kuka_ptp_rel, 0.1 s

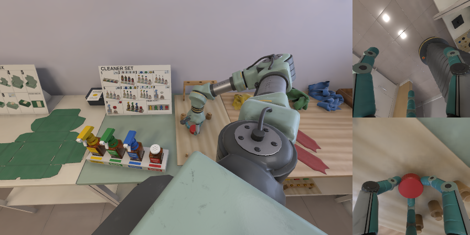R joints 81 89 -116 110 -122 67 -128, 290 -512 33, 0 0 -100, 70 -71 0, 49, tips 0 -33 146, 27 16 146, -29 17 146. L joints 140 85 -114 124 -126 141 -73, 304 429 349, 0 0 -100, 50 -87 0, 142, tips 0 82 147, 71 -41 147, -71 -41 147. Torso joints 422. Base. Head -52 47. Camera 72 -63 657, 41 -53 -74, -79 -61 0

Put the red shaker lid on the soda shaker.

R: PTP_REL {A1 1.00, A2 0.48, A3 1.82, A4 2.31, A5 -0.72, A6 3.79, A7 -2.34}
R: GRIP(33.8)
